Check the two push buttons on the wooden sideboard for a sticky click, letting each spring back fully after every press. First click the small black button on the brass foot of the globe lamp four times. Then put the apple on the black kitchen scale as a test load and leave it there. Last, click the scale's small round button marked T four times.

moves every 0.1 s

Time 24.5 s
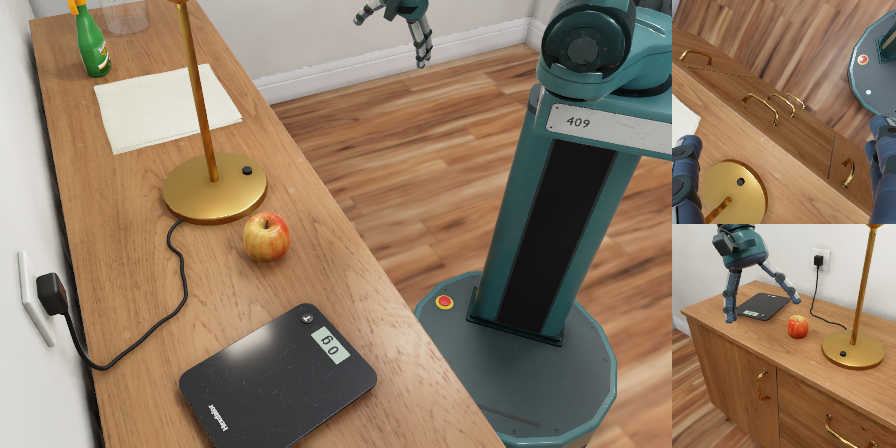C544 R521608470491590543583531454106t500437622i510562623m490562623e570524426

Ri500499500m500499500
Ri500495500m500495500
Ri500482504m500482504
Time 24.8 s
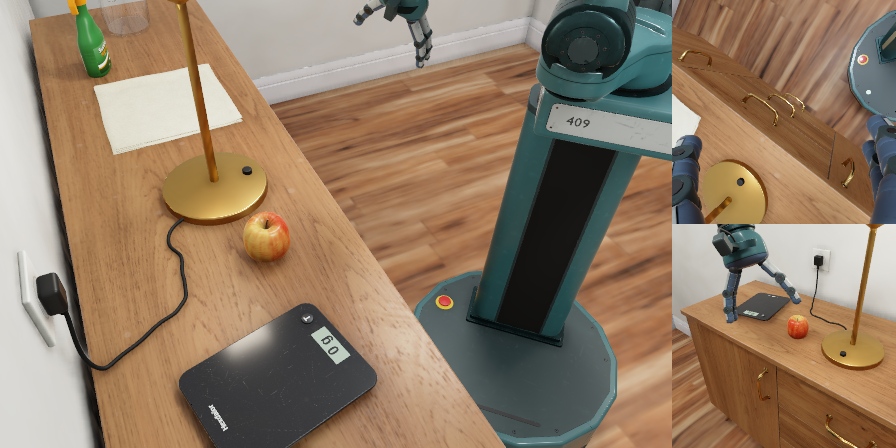C544 R521608470491590543583530454106t500436622i510561623m490561623e570524426

Ri500472505m500472505
Ri500472503m500472503
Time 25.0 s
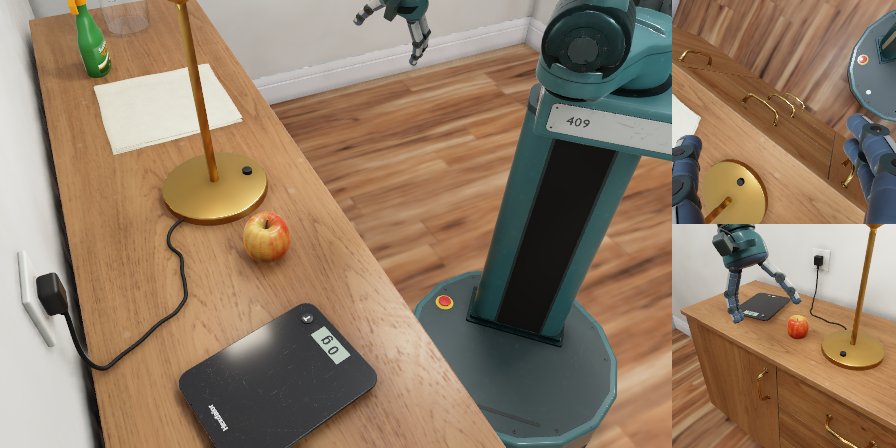C544 R521608470491590542583530454093t500436622i510544627m490544627e570524426

Ri500472500m500472500
Ri500473497m500473497
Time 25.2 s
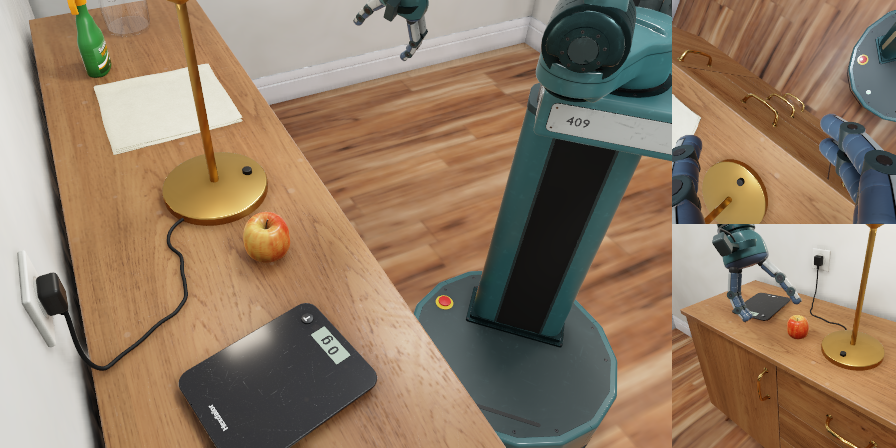C544 R521608470491590542583530454077t500436622i510528627m490528627e570524426

Ri500474494m500474494
Ri500475492m500475492
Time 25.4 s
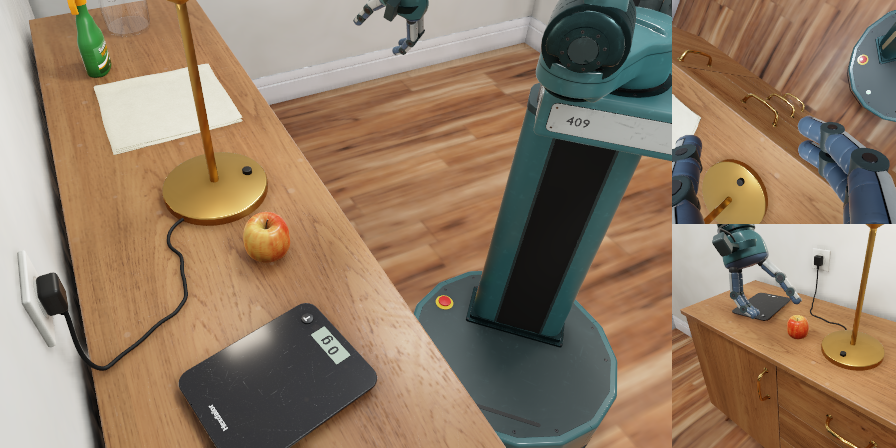C544 R521608470491590542583530454062t500436622i510513624m490513624e570524426

Ri500476489m500476489
Ri500478487m500478487
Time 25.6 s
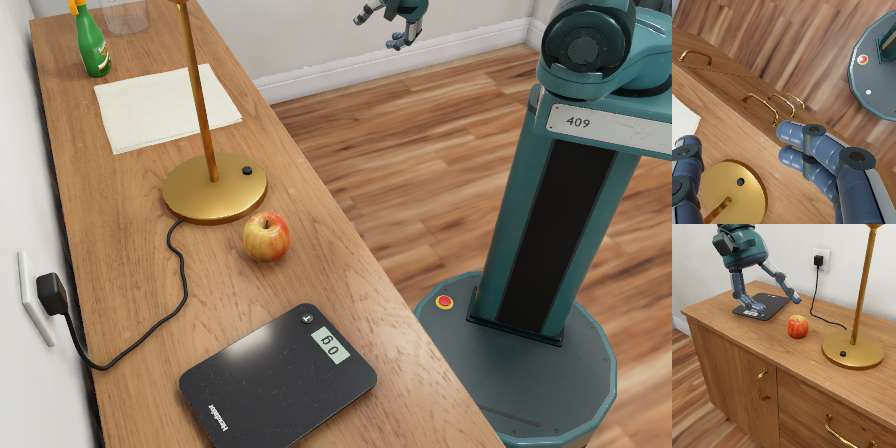C544 R521608470491590542583530454048t500436622i510499618m490499618e570524426

Ri500482487m500482487
Ri500488488m500488488
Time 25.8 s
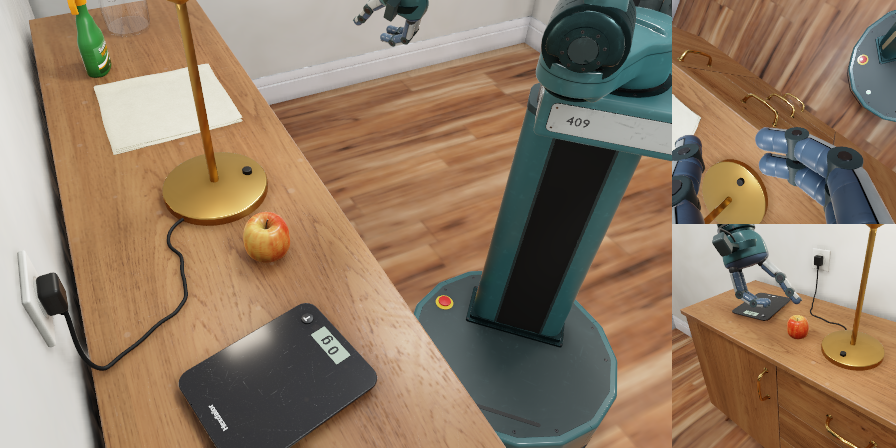C544 R521608470491590542583530454038t500436622i510488610m490488610e570524426

Ri500492490m500492490
R497502500500498500500i500495491m500495491
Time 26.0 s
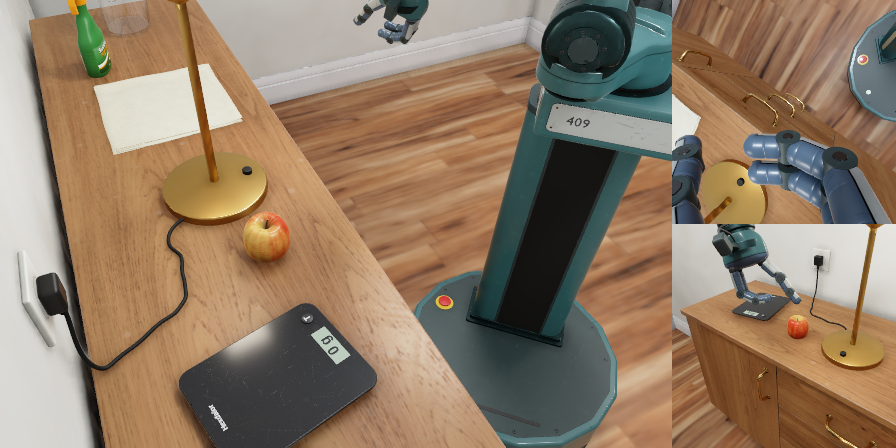C544 R521608470490590542583531454033t500436622i510484604m490484604e570524426

R492505501501495499500i500497491m500497491
R486508501502491498500i500498492m500498492
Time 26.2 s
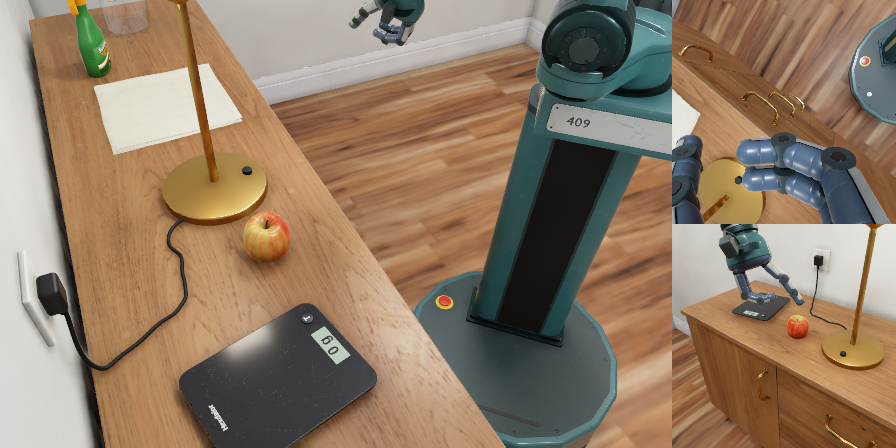C544 R519610470490590543586530458031t500437622i510482599m490482599e568524427

R480511501503487498500i500499492m500499492
R477514501504482498500i500499492m500499492
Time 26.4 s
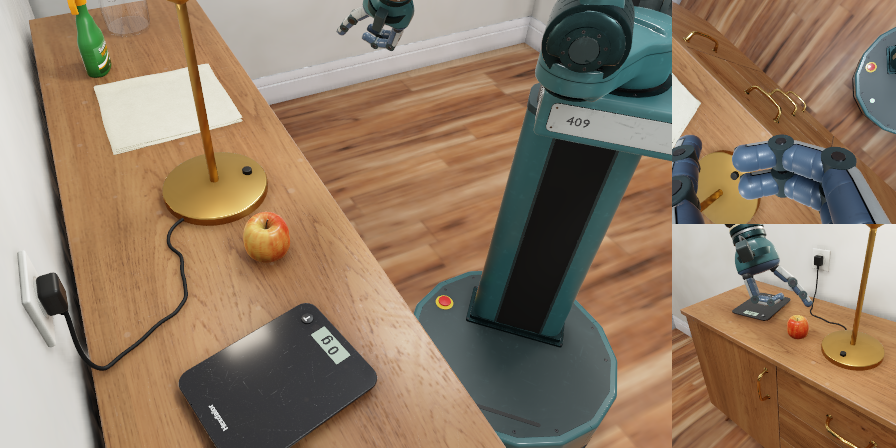C544 R514612470486589544590529469030t500436622i510481594m490481594e564525428

R475516501504478497500i500500492m500500492
R475515501505475496500i500500492m500500492
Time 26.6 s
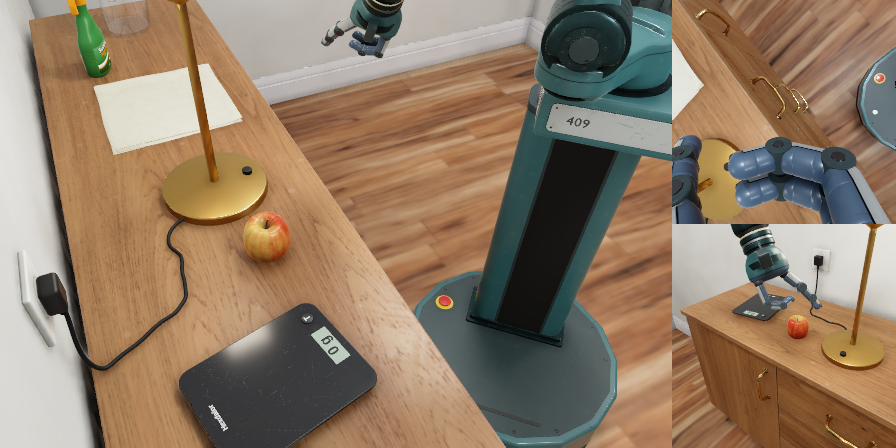C544 R508616470482588544595527486030t500436622i510481589m490481589e560527430

R476514502505474496500i500501492m500501492
R478514502505475497500i500501493m500501493
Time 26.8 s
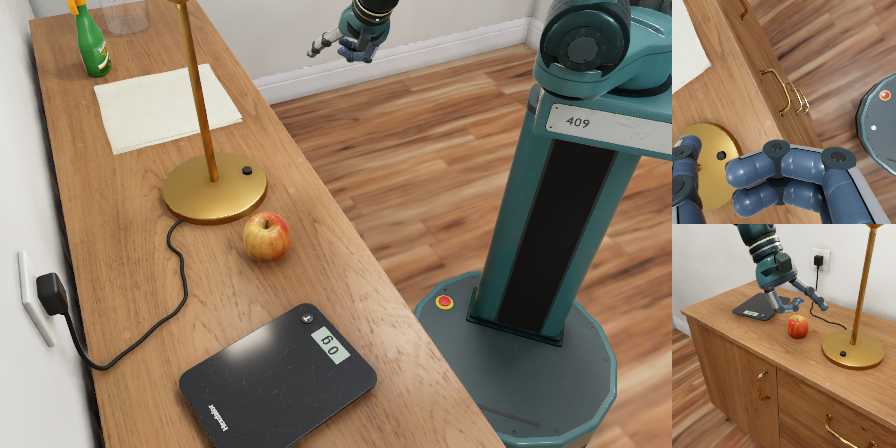C544 R503619470476587543597524505031t500436622i510481585m490481585e556528431

R479513501505475497500i500501496m500501496
R480513501505475497500
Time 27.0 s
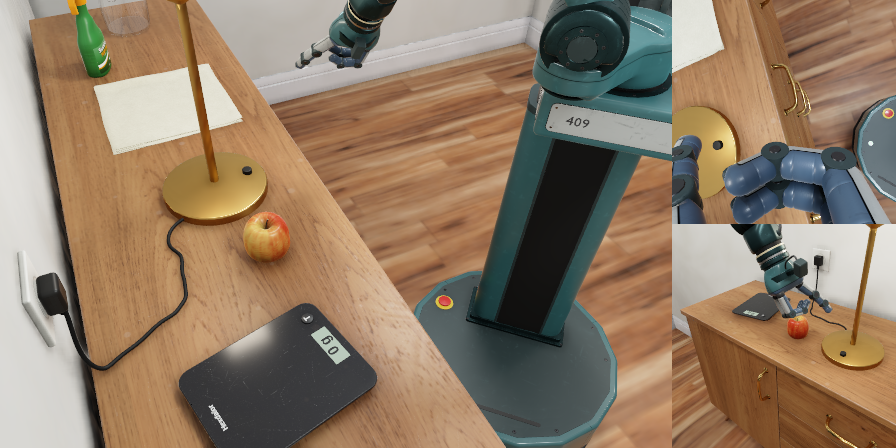C544 R498622471471586541595521524031t500436622i510482582m490482582e552530433

R481512502505475497500
R481512502505475496500
